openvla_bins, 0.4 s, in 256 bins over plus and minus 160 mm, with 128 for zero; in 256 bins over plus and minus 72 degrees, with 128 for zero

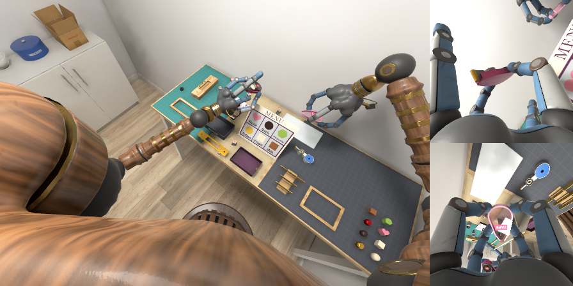R 453 -120 741, -27 35 90, -81 43 -40, 61, tips 0 -42 178, 38 0 178, 1 39 178, -40 0 178. L 175 -244 738, 87 -49 0, 49 87 -9, 46, tips 0 33 177, 129 0 171, 0 -33 178, -129 0 171. Camera 790, 0 -47 -88

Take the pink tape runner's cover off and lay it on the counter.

165 162 139 120 149 146 60 128 128 128 128 128 128 128 128 128 128 128 128 128 128 128 128 128 128 41 128 128 128 128 128 128 128 128 128 128 128 128
